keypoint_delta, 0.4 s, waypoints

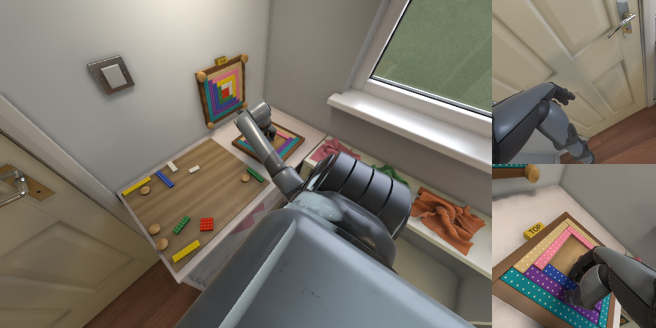R 74 603 612, -14 97 -18, 63 23 74, 26, tips 16 26 124, 25 68 124, 6 68 125, -13 40 66. L -644 403 -155, 0 100 0, 77 0 -64, 96, tips 17 13 122, 29 -106 123, 6 -107 125, -18 -107 121. Base. Head -50 51. Camera 639, 0 78 63, 100 0 0

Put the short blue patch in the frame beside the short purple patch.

R480475490500501500506502506t500500500i500499500m500500500r500500500 L500500500 B500500500 E501500
